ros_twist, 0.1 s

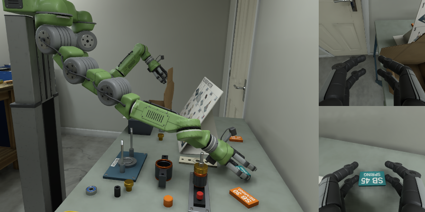R 798 -450 28, 82 12 -56, 14 -99 0, 61, tips 18 -39 146, 18 38 146, -18 39 146, -18 -40 146. L 557 340 206, 67 -17 -72, -25 -97 0, 27, tips 18 21 147, 18 -22 147, -18 -22 147, -18 21 146. Base. Camera 474 -1178 432, 3 97 -26, 100 -2 3

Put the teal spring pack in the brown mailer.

right_twist: {linear: {x: 0.000, y: 0.000, z: 0.000}, angular: {x: 0.00, y: 0.00, z: 0.00}}
right_gripper: {position: 0.056}
right_thumb: {thumb_x: 0.000, thumb_y: 0.024, thumb_z: -0.002}
right_index: {index_x: 0.000, index_y: -0.045, index_z: -0.006}
right_middle: {middle_x: 0.000, middle_y: -0.044, middle_z: -0.005}
right_ring: {ring_x: 0.000, ring_y: 0.044, ring_z: -0.005}
left_twist: {linear: {x: 0.000, y: 0.000, z: 0.000}, angular: {x: 0.00, y: 0.00, z: 0.00}}
left_gripper: {position: 0.028}
left_thumb: {thumb_x: 0.000, thumb_y: 0.000, thumb_z: 0.000}
left_index: {index_x: 0.000, index_y: 0.000, index_z: 0.000}
left_middle: {middle_x: 0.000, middle_y: 0.000, middle_z: 0.000}
left_ring: {ring_x: 0.000, ring_y: 0.000, ring_z: 0.000}
cmd_vel: {linear: {x: 0.000, y: 0.000}, angular: {z: 0.00}}
